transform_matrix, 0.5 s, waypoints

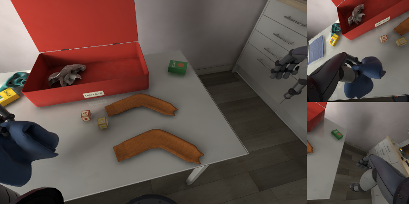R 482 -264 263, 0 0 -100, 100 10 0, 60, tips 15 9 125, 21 84 125, 4 84 125, -13 84 122, -28 87 109. L 229 446 174, -29 -25 -93, -70 -60 38, 0, tips 15 -47 121, 31 -56 125, 4 -62 127, -13 -53 122, -27 -53 109. Base. Head 12 50. Camera 125 16 534, 63 13 -77, 21 -98 0
right matrix: -0.099 0.995 -0.001 0.482 0.995 0.099 0.003 -0.264 0.003 -0.001 -1.000 0.263; gripper: 0.060; thumb: 0.015 0.009 0.125; index: 0.021 0.084 0.125; middle: 0.004 0.084 0.125; ring: -0.013 0.084 0.122; little: -0.028 0.087 0.109
left matrix: 0.654 -0.700 -0.287 0.229 -0.757 -0.605 -0.248 0.446 0.000 0.379 -0.925 0.174; gripper: 0.000; thumb: 0.015 -0.047 0.121; index: 0.031 -0.056 0.125; middle: 0.004 -0.062 0.127; ring: -0.013 -0.053 0.122; little: -0.027 -0.053 0.109
base: 0.000 0.000 0.000
head: 0.209 0.873

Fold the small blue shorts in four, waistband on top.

right matrix: -0.099 0.995 -0.001 0.483 0.995 0.099 0.003 -0.264 0.003 -0.001 -1.000 0.263; middle: 0.004 0.085 0.125; ring: -0.013 0.085 0.122; little: -0.028 0.086 0.109
left matrix: 0.653 -0.701 -0.288 0.229 -0.757 -0.604 -0.248 0.446 0.000 0.380 -0.925 0.174; thumb: 0.021 -0.078 0.101; index: 0.020 -0.038 0.116; middle: 0.005 -0.045 0.119; ring: -0.013 -0.052 0.121
